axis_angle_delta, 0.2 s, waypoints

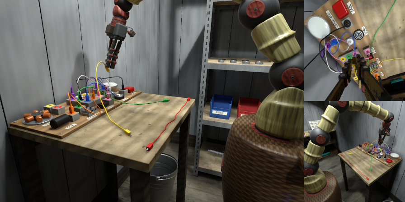R 742 -48 183, 17 26 -95, -89 45 -4, 11. Base. Camera 191 737 310, 37 -87 -31, -92 -39 0

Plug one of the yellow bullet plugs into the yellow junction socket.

position: 4.7 1.9 -0.3; rotation: 0.80 -0.40 -0.44 10.2; gripper: 0.0
base: 0.0 0.0 0.0
